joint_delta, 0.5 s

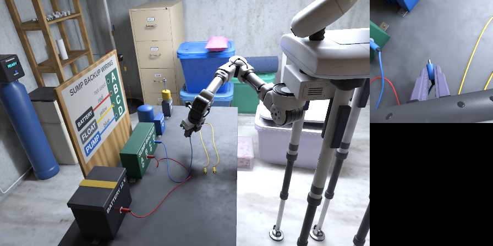R joints 66 108 -89 130 -101 90 -66, 674 -78 83, 30 -35 -89, -76 -65 0, 12. Torso joints 597. Base. Camera 618 986 776, 5 -86 -51, -100 -2 -7

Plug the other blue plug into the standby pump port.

R657432496418454313009488 T501 B500500500
